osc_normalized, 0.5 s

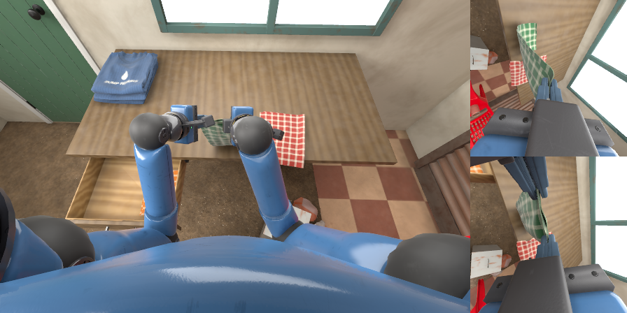R 476 18 1143, 70 18 -69, 71 0 71, 3. L 480 116 1137, 67 -32 -67, 71 1 71, 6. Base. Camera 94 3 1631, 47 2 -88, 4 -100 0

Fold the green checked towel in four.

[-0.001, 0.000, 0.274, 0.000, 0.000, 0.000, 1.00, 0.004, 0.001, 0.280, 0.000, 0.000, 0.000, 0.96, 0.000, 0.000, 0.000]
